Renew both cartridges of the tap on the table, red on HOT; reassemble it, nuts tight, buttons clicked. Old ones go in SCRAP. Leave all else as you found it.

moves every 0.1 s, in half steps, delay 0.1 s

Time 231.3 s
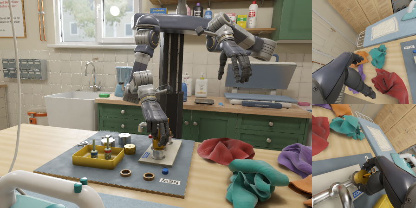C510 R503565434501600500535500406037t514521624i524573625m506573625r490542556l478542551e470537528 L565509448500600500471500596096t515512623i521394624m504394625r487393622l472396602e624478511

R503500503501600502500
R503500501501602502500
R503500501501604502500t504515497i499492499r500501500e519478427
R503498501499574503500t502507499i499496500m500497499
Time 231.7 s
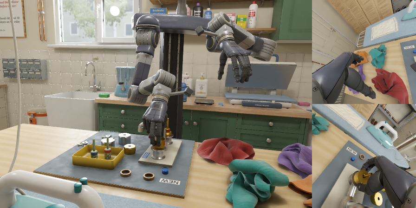C510 R503565434501600500461501408037t514521624i524573625m506573625r490542556l478542551e476537524 L565508448500600500471500596096t515512623i521394624m504394625r487393622l472396602e624478511

Rt499500500i500501500m500501500r500499500
R501498502501500502500t500499500i500502500m500502500r500499500
R501498504501488502500t500498500i500503500m500503500
R501500504503458501500t500497500i500504500m500504500
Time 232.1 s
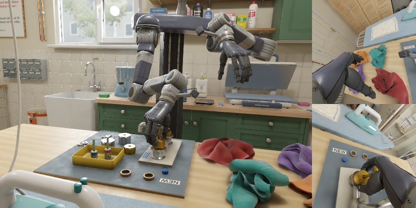C510 R503565434500600499434500425040t514519625i524574625m506574625r490542556l478542551e478535518 L566509447500600500471500596096t515512623i521394624m504394625r487393622l472396602e624478511

R501500502503422501500t500495500i500505500m500504500r500499502l500499501
R499500503500402500500t501497500i500502500r500499506l501498505
R499498503500396500500i500501500r500499505l500498504
R499498503500396500500l500500504e471498514
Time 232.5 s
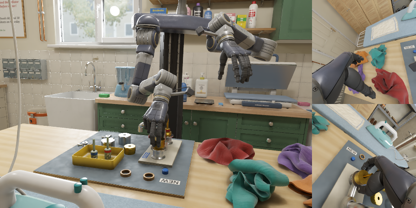C510 R503565434500600501478501402049t514515625i524579625m506579625r490541558l478541552e475538527 L566509448500600500471500596096t515512623i521394624m504394625r487393622l472396602e624478511

R501498502497396499500r500500502l500499504
R500500500499396498500r500500502l501499504
R501500502500396500500r500500502
R499498503500394500500r500500502
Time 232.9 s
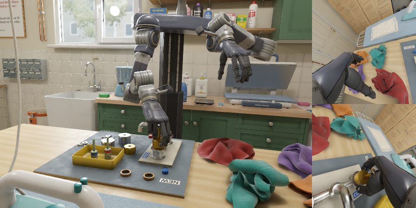C510 R503565434500600500554500416049t515515625i524579625m506579625r490541563l478539558e468536526 L566509448500600500471500596096t515512623i521394624m504394625r487393622l472396602e624478511

R499498503500394500500r500500502l500500501
R501498504502396499500r500500502
R501498504502396499500t500502500i500498500m500498500
R501496502500396500500t500510500i500490500m500490500
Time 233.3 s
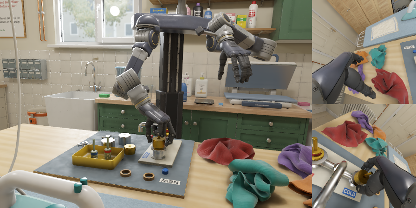C510 R503565434499600500598501479049t515515625i524579625m506579625r490541565l478539560e459526509 L565509448500600500471500596096t515512623i521394624m504394625r487393622l472396602e624478511

R503496501500398500500t500504500i500498500m500498500
R503496503500428500500t500501500i500499500m500499500e522442432
Rt500505499i499497499m500498499
Rt501512498i499493499m500493499r500500498l501501498
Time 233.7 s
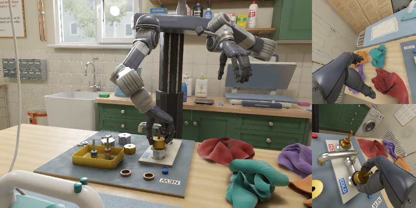C510 R503565434500600500589500546042t515518625i524575625m506575625r490541566l478539560e462512491 L566509447500600500471500596096t515512623i521394624m504394625r487393622l472396602e624478511

R499498504500502500500t501518496i499491499m500491498r500500497
R501498504500534500500l501500497
R501500504500576500500t502518496i499491498m500492497r500500497l500500497
R501500504500600500500r500500497
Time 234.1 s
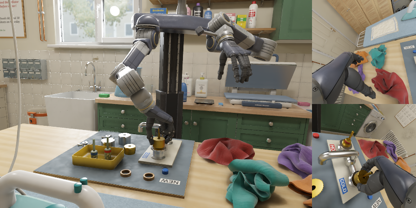C510 R503565434500600500589500545037t515520624i524572625m506573625r490541564l479540558e461514493 L565508448500600500471500596096t515512623i521394624m504394625r487393622l472396602e624478511

R501498504500606500500r500500497l500500498
R501498504498606501500r500500497l501501498
R501500504498606501500
R501498502500606500500r500501497l500501498e536544575
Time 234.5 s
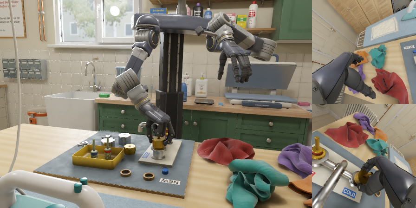C510 R503565434500600500593500463037t514521624i524572625m506573625r490540560l479540554e460528513 L565508448500600500471500596096t515512623i521394624m504394625r487393622l472396602e624478511

R501498502500606500500
R501498502498604501500
R501498504499602503500t503517496r499501499l500501498
R503498503501602502500
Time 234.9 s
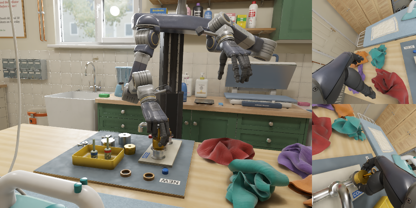C510 R503565434501600500539500408037t514521624i524572625m506573625r490541557l479541552e469537528 L565509448500600500471500596096t515512623i521394624m504394625r487393622l472396602e624478511

R503498501501602502500
R501500502499602503500e514490451
R501498502499604503500
R501498502499580503500t502509499i499495499m500496499
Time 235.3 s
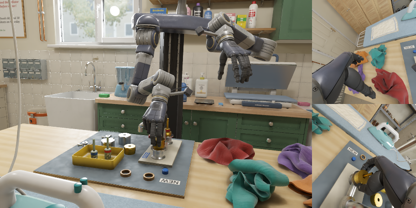C510 R503565434501600500464501407037t514521624i524573625m506573625r490542556l478542551e475537525 L565509448500600500471500596096t515512623i521394624m504394625r487393622l472396602e624478511

R503498501501536502500t499500500i500499500m500500501
R501498502500504500500t500499500i500502500m500502500
R501498502500490500500t500498500i500503500m500503500
R501498502500466500500t500497500i500504500m500504500
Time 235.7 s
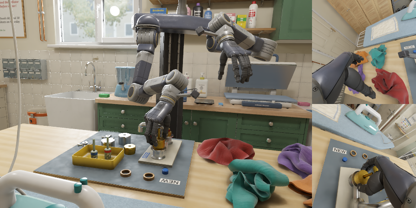C510 R503565434500600500434500425040t514519624i524574625m506574625r490542556l478542551e478535517 L566509447500600500471500596096t515512623i521394624m504394625r487393622l472396602e624478511

R499500503502430499500t500497500m500503500
R499500504500404500500t500497500i500502500l500500501
R501498504498396501500t501498500r500499504l500499501e476508543
R501498502498396501500i500501500l501498505
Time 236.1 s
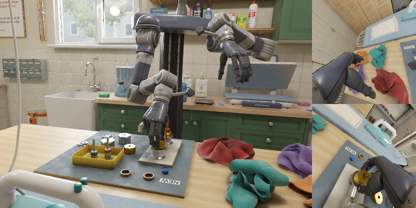C510 R503565434500600501475501403047t514516624i524577625m506578625r490542556l478542551e475538526 L566509448500600500471500596096t515512623i521394624m504394625r487393622l472396602e624478511

R498498501500396500500r500499507l500499503
R498498501500396500500m500501500l501499505
R501498502499396498500r500499505l500499504
R501498502501396497500r500500502l501499504
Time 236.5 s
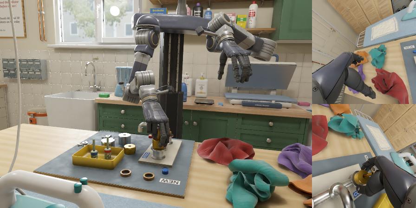C510 R503565434499600500551501414048t515515624i524578625m506578625r490541563l478540555e467536526 L566508448500600500471500596096t515512623i521394624m504394625r487393622l472396602e624478511

R501498502502396499500r500500501l500500502
R501498502500396500500
R501496504499396498500
R501496504499396498500t500509500i500492500m500492500
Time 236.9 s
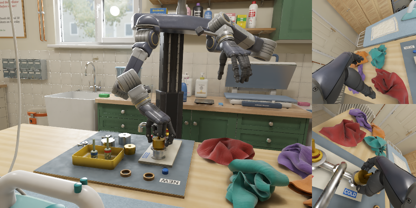C510 R503565434499600500597501475049t515515624i524578625m506579625r490540566l478539559e458526510 L565509448500600500471500596096t515512623i521394624m504394625r487393622l472396602e624478511

R501496502500396500500t500503500i500499500m500499500
R503496501500420500500t501508499i499496500m500497499r500500499l501500499e528434422
R503496501500462500500t500501500i500499500m500499500r500500501l501500500
R501498504500492500500t500508499i500495500m500495500r500500499l500500499
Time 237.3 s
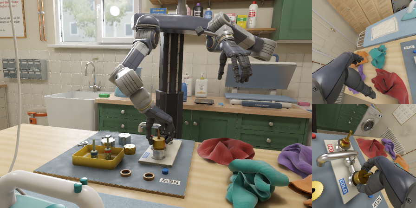C510 R503565434500600500589500545041t515519624i524575625m507576625r490540565l478539559e461512491 L565509447500600500471500596096t515512623i521394624m504394625r487393622l472396602e624478511

R500498506500502500500t500514498i500492499m500493499r500500497l500500497
Rt501517496i499491498m500492498
Ri499493498r500500497
Rt502518496i499491498m500491498r500500497l501501498
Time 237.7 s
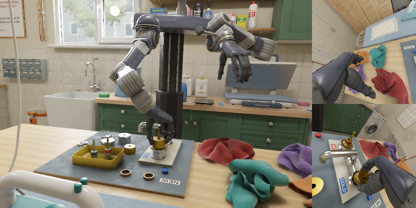C510 R503565434500600500588500547037t515520624i524572625m506573625r490540563l479539556e461511491 L565509448500600500471500596096t515512623i521394624m504394625r487393622l472396602e624478511

Rl501501498
R501498504r500500497l501501498
R501498504500524500500l500500498
R501500504500566500500r500501497l500500498
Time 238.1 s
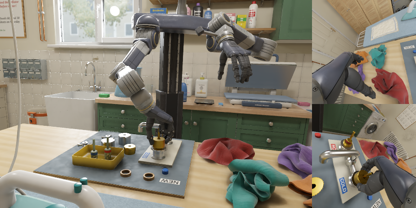C510 R503565434500600500589500545037t515520624i524572625m507572625r490540559l479540554e461511491 L565509447500600500471500596096t515512623i521394624m504394625r487393622l472396602e624478511

R501500504498596501500
R501500504498606501500
R501500504500608500500t503518496r500501499l500501499e504562591
R501500502500606500500
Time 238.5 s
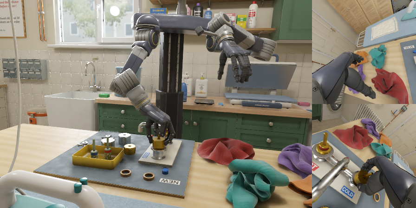C510 R503565434500600500597500477036t514521624i524572625m507573625r490541557l479540552e458524507 L565508448500600500471500596096t515512623i521394624m504394625r487393622l472396602e624478511

R501500502500606500500
R501500504500608500500t504518496r500501499
R501500504500606500500
R501500504498602501500
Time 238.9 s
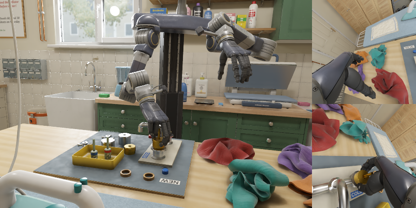C510 R503565434500600501551500414036t515521624i524572625m507573625r490542556l478541551e465535524 L565509448500600500471500596096t515512623i521394624m504394625r487393622l472396602e624478511

R503500503499602503500
R503500503501602502500
R501500502500602500500e515490453
R501500502500604500500
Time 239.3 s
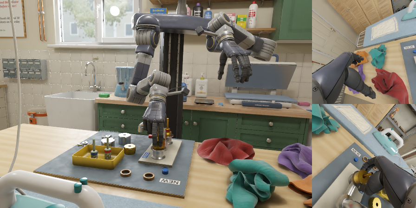C510 R503565434501600500477500403036t515521624i524572625m507573625r490542556l478541551e474538528 L565509448500600500471500596096t515512623i521394624m504394625r487393622l472396602e624478511

R503498501501588502500t502511498i499495499m500495498
R503498501501546502500t500502500i500499500m500499500
R501498502501510502500t500499500i500501500m500501500
R501498502501492502500t500498500i500503500m500503500
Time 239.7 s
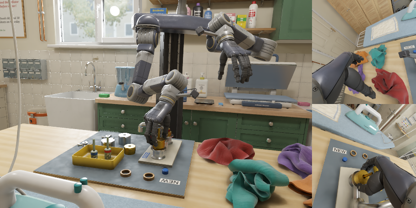C510 R503565434500600500433500426038t515520624i524573625m507573625r490542556l478541551e477535517 L566509447500600500471500596096t515512623i521394624m504394625r487393622l472396602e624478511

R501500502500472500500t500497500i500504500m500504500
R501500504500436500500t500496500i500505500m500505500r500499501l500499501
R499500504500408500500m500503500r500497503l501498503
R499498503500398500500i499502500r500498506l500498505e477508545
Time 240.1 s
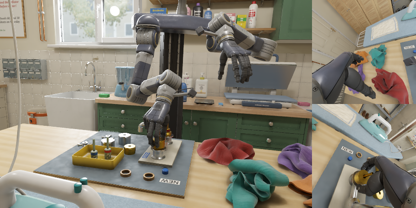C510 R503565434500600500454500411046t515517624i524577625m507577625r490542556l478541551e475536522 L566509448500600500471500596096t515512623i521394624m504394625r487393622l472396602e624478511

R499498503498396501500
R500498500498396501500r500500503l500500502
R500498500500396500500r500500502l501500502
R501498502500396500500r500500502
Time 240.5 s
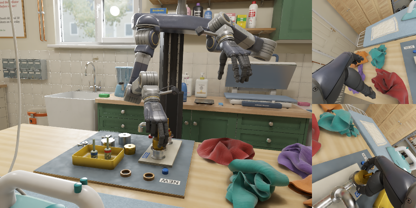C510 R503565434499600500538500408049t515515624i524579625m507579625r490540562l478539556e470537528 L565508448500600500471500596096t515512623i521394624m504394625r487393622l472396602e624478511

R499498503501396497500r500500502l500500502e441460435
R499498503501396497500r500500502l500500502
R499498503500396500500
R501498504500396500500r500500502
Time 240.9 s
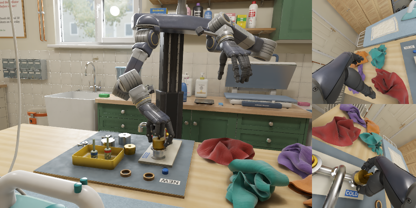C510 R503565434500600500592500462049t515515624i524579625m507579625r490540565l479539559e459529516 L565509448500600500471500596096t515512623i521394624m504394625r487393622l472396602e624478511

R501496502502396499500t500507500i500493500m500493500
R503496501500396500500t500502500i500499500m500499500
R503496501499412498500t501507499i500497500m500497499r500501499l500500499
R501496504500454500500t501513498i500494499m499494498r500500497l501500497
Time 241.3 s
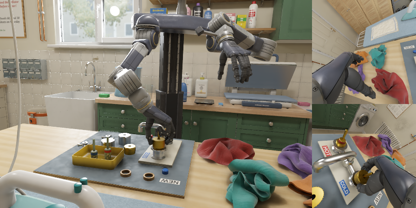C510 R503565434500600500593500537043t515518624i524576625m507576625r490540566l479539559e459515496 L565509447500600500471500596096t515512623i521394624m504394625r487393622l472396602e624478511

Rt501518497i499491499m499491498
Rr500500497l501501497
R501498504500502500500t501517497i499492499m500493499r500500497
Rt501517496l500500498
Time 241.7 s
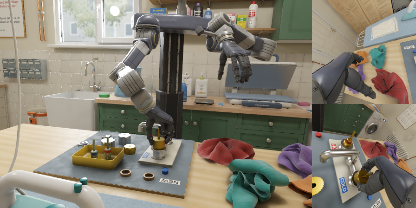C510 R503565434500600500588500548037t515521624i523573625m506573625r491540563l479540556e461511491 L565509448500600500471500596096t515512623i521394624m504394625r487393622l472396602e624478511

R501498504500502500500r499500497l500500498
Rl500500498
Rr500500497l500501498
hold
hold
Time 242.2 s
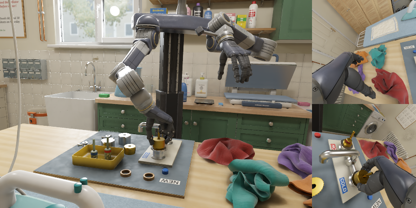C510 R503565434500600500588500547037t515521624i523573625m506573625r490540559l479540553e461511491 L565509447500600500471500596096t515512623i521394624m504394625r487393622l472396602e624478511

R501498504500504500500t502520495i499490498m500491497r500501499l500501499
R501498504500508500500t503529491i499486496m500486495
R501498504498516501500t503530490i499485496l500501499
R503498503498524501500t504532490i498484496m500485495r499501499e486512517
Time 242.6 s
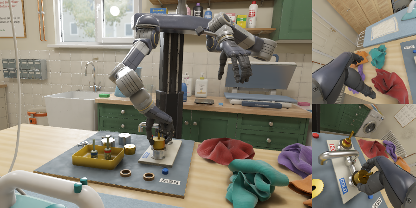C510 R503565434500600500590500543036t514522624i524572625m506572625r490541557l478541552e461512491 L565509447500600500471500596096t515512623i521394624m504394625r487393622l472396602e624478511

R501498504500538500500
R501498504500550500500r500501499
R501498504500554500500
R501498504500554500500
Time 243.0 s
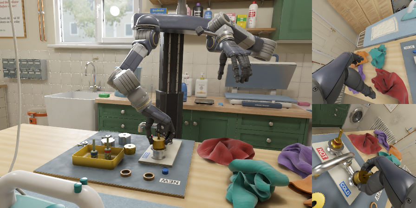C510 R503565434500600500599500513036t514522624i524572625m506572625r490542556l478542551e457517499 L565509448500600500471500596096t515512623i521394624m504394625r487393622l472396602e624478511

R503498503500554500500t505532489r500501499
R503498503500554500500
R501498504500554500500
R501498502500554500500e505526542
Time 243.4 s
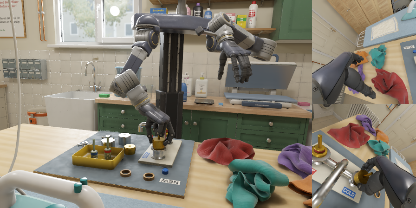C510 R503565434500600500596500472035t514522624i524572625m506573625r490543556l478542551e457525509 L565509448500600500471500596096t515512623i521394624m504394625r487393622l472396602e624478511

R503498501498554501500
R503498503498554501500
R503498503500554500500t506532489
R503498501500554500500
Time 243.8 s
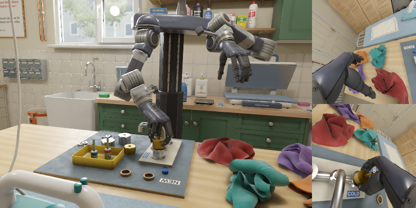C510 R503565434500600500577500436035t513522624i524572625m506573625r490543556l478542551e460531519 L565508448500600500471500596096t515512623i521394624m504394625r487393622l472396602e624478511

R501498502500554500500
R501498502500554500500
R501498502500554500500
R501498502500554500500t510532490m499484495
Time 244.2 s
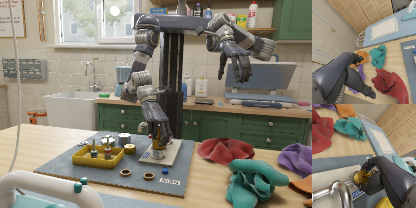C510 R503565434500600500546500411035t511522624i525572625m506573625r490543556l478542551e466536526 L566509448500600500471500596096t515512623i521394624m504394625r487393622l472396602e624478511

R500498500500542500500
R498498501501528502500t514532489
R501498502500500500500
hold
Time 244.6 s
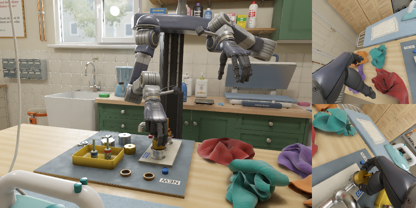C510 R503565434500600500522500403035t510522624i525571625m506573625r490543556l478542551e470537529 L566508448500600500471500596096t515512623i521394624m504394625r487393622l472396602e624478511

hold
Rt514533489
hold
Rt513531490
R501500502t506516497i498493499m500492498
Rt499500500i500501500m500500501
Rt499499500i500502500m500502500
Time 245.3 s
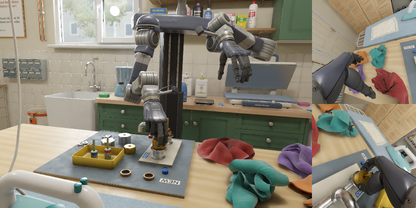C510 R503565434501600500527500404036t513521624i525571625m506573625r490543556l478542551e470537529 L565509448500600500471500596096t515512623i521394624m504394625r487393622l472396602e624478511

Rt500501500i500500499m500500499
R499482504500498500500t501500500i500501500m500501500
R499452504500494500500t501498500i500503500m500503500
R486428509500486500500t502487499i499513500m500512499r500498503l500499501
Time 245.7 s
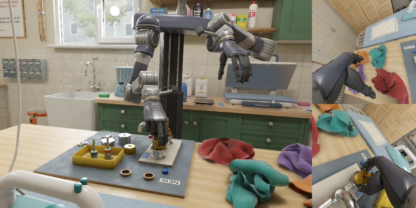C510 R503564434501600500527500404040t511519624i525574625m506575625r490543556l478542551e470537528 L566509447500600500471500596096t515512623i521394624m504394625r487393622l472396602e624478511

R468422517500476500500t502486499i499514500m500513499r500498506l501498505
R440440528500470500500t502491500i499508500m500507500r500499505l500499504
R415472537500466500500r500500503l501498504
R405504543500466500500r500500502l501498503
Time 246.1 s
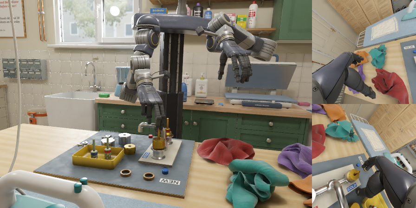C510 R496549437500600500542500409065t514507624i524587625m506587625r490541561l479540555e465535525 L566509448500600500471500596096t515512623i521394624m504394625r487393622l472396602e624478511

R403526544500466500500t501501500r500500502l501499503e482502535
R405538543501466502500r500500502l500500502
R408546542501464502500r500500502
R412552541500464500500r500500502l500500501
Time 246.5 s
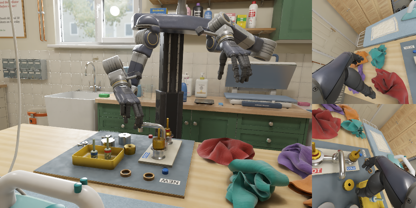C510 R475554446500600500564500423064t515507624i524586625m506586625r490541563l479539558e461536533 L565508448500600500471500596096t515512623i521394624m504394625r487393622l472396602e624478511

R415552537500466500500
R431544533501472502500r500500501
R451534524501480502500
R471518515501488502500
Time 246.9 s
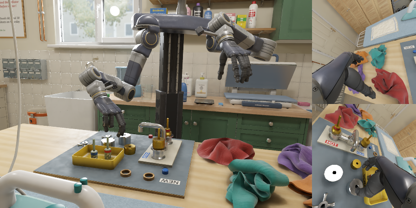C510 R457565454501600500581499441064t515507624i524586625m506586625r490541565l479539559e457535535 L565509447500600500471500596096t515512623i521394624m504394625r487393622l472396602e624478511

R492506507
hold
hold
R501500502
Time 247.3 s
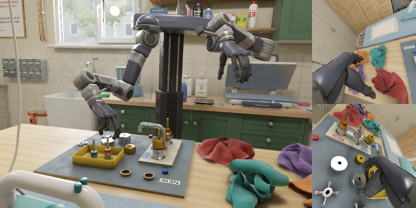C510 R453568456500600500584500446064t515507624i524586625m506586625r490541565l479539559e456534535 L565509448500600500471500596096t515512623i521394624m504394625r487393622l472396602e624478511

R500516500498498501500
R499532498t500505500i500495500m500496500
R499532498t500506500i500494500m500495500
R500524500t500506500i500494500m500495500
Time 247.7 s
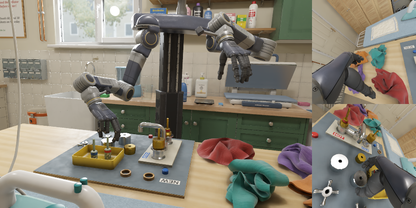C510 R453571455500600500584500446062t515508624i524585625m506585625r490541565l479539559e456534535 L565509448500600500471500596096t515512623i521394624m504394625r487393622l472396602e624478511

R501512504t500505500i500495500m500495500
R503504503t500504500i500495500m500495500
Rt500504500i500495500m500495500
Rt500499500i500501500m500495500
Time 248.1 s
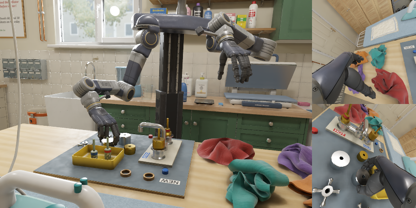C510 R452575455500600500584500446049t515515624i524578625m506579625r490541565l479539559e457535535 L565509447500600500471500596096t515512623i521394624m504394625r487393622l472396602e624478511

Rt500502500i499499500m500499500
Rt501508499i499497499m500498499r500500499l500501499
R501496502t501515498i499493499m500496498r500500497l501500498
R504478501t501515498i500493499m500494498l501500497
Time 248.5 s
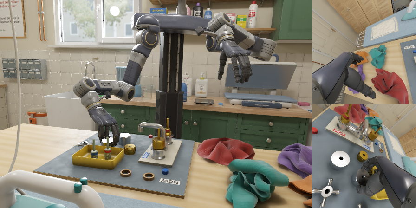C510 R453575455500600500584500446048t515514624i524578625m506577626r490541565l479539559e457535535 L565509448500600500471500596096t515512623i521394624m504394625r487393622l472396602e624478511

R512458498t501515498i500492499m500493498r500500497l501500497
R536442488m500493499r499500497e488494489
R562432478l500500498
R577432471r500500497l500500498
